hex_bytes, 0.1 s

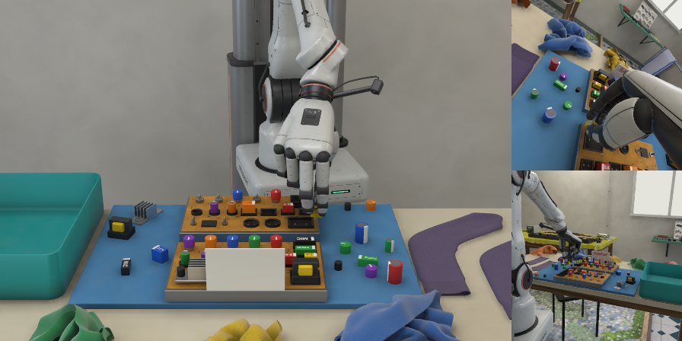R 111 593 1316, 0 100 -1, -26 -1 -97, 7, tips 21 51 176, 33 80 178, 9 81 177, -14 59 80, -31 59 73. Base. Camera 684, 0 37 93, 100 1 0

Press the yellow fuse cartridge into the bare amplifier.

7A773A8018077F4740FFF800800800800800800800800800800800800800800800800800800
